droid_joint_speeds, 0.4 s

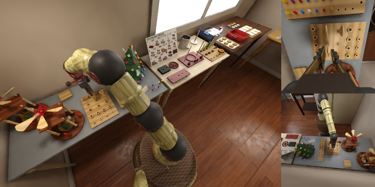R joints -32 42 -6 87 0 56 111, 619 367 892, 0 1 -100, -98 -18 -1, 20. Torso joints 112. Base. Camera 43 169 1589, 50 -21 -84, -38 -92 1

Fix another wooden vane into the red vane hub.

[0.00, 0.07, 0.07, 0.01, 0.00, -0.14, 0.00, 0.85, 0.000, 0.000, 0.000, 0.000]
